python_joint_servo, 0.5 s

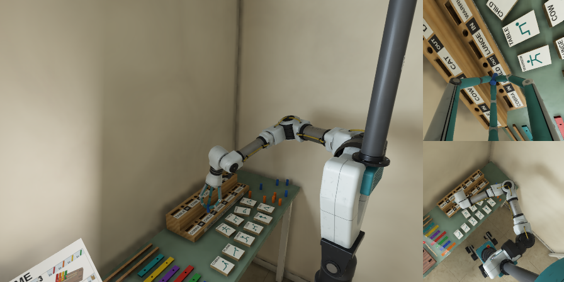R joints 89 26 -108 102 71 -68 -48, 618 -29 92, 21 3 -98, -62 78 -11, 11, tips 0 -12 199, 10 6 199, -11 6 200. Torso joints 393. Base. Camera -147 762 847, 64 -68 -35, -73 -68 0
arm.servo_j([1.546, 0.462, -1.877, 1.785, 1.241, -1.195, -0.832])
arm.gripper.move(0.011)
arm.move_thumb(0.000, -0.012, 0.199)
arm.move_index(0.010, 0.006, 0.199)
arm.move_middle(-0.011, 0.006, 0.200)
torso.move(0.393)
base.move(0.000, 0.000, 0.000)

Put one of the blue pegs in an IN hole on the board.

arm.servo_j([1.521, 0.275, -1.869, 1.614, 1.283, -1.198, -0.821])
arm.gripper.move(0.000)
arm.move_thumb(0.000, -0.003, 0.196)
arm.move_index(-0.004, -0.002, 0.193)
arm.move_middle(0.004, -0.003, 0.193)
torso.move(0.391)
